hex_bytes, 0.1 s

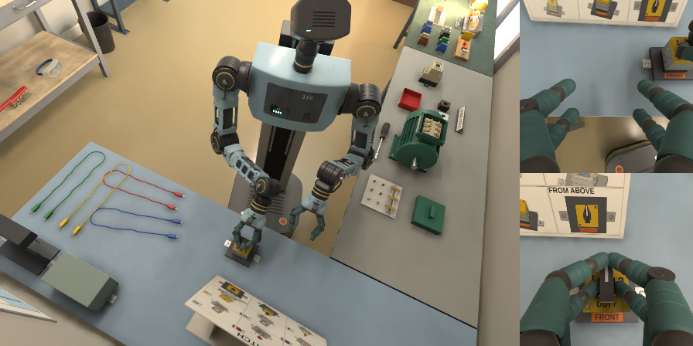R 44 1023 335, -32 65 -68, -90 0 43, 0, tips 19 -3 130, 19 8 130, -19 16 131, -19 -15 131. L 249 978 381, -30 74 -61, -90 0 44, 64, tips 19 40 131, 19 -40 131, -19 -40 131, -19 39 131. Base. Camera 1119, 9 85 52, 99 -10 0

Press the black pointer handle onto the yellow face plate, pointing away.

8207FB7E4800800800FEE8008008008007EC7F98007F17FA80080D7FA8027FE8078008008006C9800800800800800800800800800800800800800800800
